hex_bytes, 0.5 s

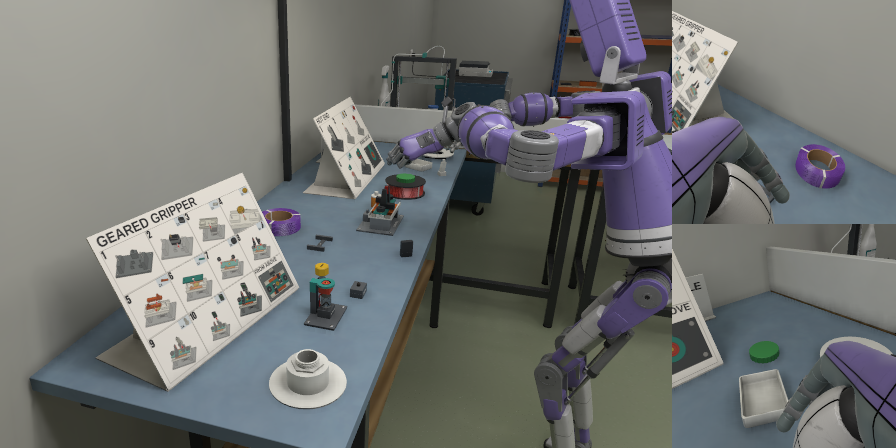R 433 551 2023, -56 81 -16, -27 0 96, 9, tips 15 29 125, 15 64 125, 7 43 74, -10 40 66. L 169 431 1456, -37 71 60, 85 0 52, 16, tips 14 -25 124, 15 -69 125, 6 -44 74, -10 -40 66. Base. Camera 657, 0 39 92, 100 0 0

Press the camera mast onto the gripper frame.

7FE8038678108047FAE81800800800800800800800800800800800800800800800800800800D5D800800800800800800800800800800800800800800800
